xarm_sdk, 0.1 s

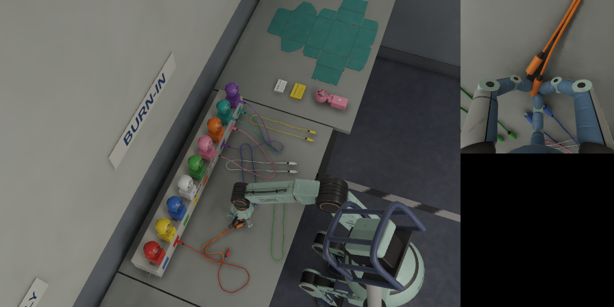R 510 85 9, 0 0 -100, 81 -59 0, 11, tips 0 -16 132, 10 7 130, -11 8 131. Base. Camera 211 709 1868, 22 -42 -88, -92 -40 -4
arm.set_servo_cartesian([510.3, 84.5, 9.2, 179.8, 0.1, 53.9])
arm.set_gripper_position(68)
arm.move_thumb(0.0, -16.2, 132.4)
arm.move_index(9.5, 6.7, 130.3)
arm.move_middle(-10.7, 7.9, 131.2)
base.move(0.0, 0.0, 0.0)

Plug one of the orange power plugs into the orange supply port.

arm.set_servo_cartesian([510.3, 84.5, 13.2, 179.7, 0.1, 53.9])
arm.set_gripper_position(0)
arm.move_thumb(0.0, -11.3, 129.8)
arm.move_index(9.1, 4.4, 129.3)
arm.move_middle(-8.6, 2.9, 129.2)
